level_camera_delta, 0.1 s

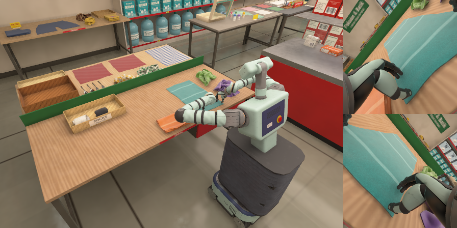R 414 1036 1421, 0 100 0, -58 0 81, 40, tips 13 13 104, 18 65 105, 3 66 105. L 231 1036 1292, 0 100 0, 58 0 -81, 40, tips 13 -13 104, 18 -66 105, 3 -66 105. Base. Camera 1814, 0 64 77, 100 0 0

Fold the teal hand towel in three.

R500501500500500500499m500500500 L500501500500500500501t500500500i500500500m500500500 B500500500
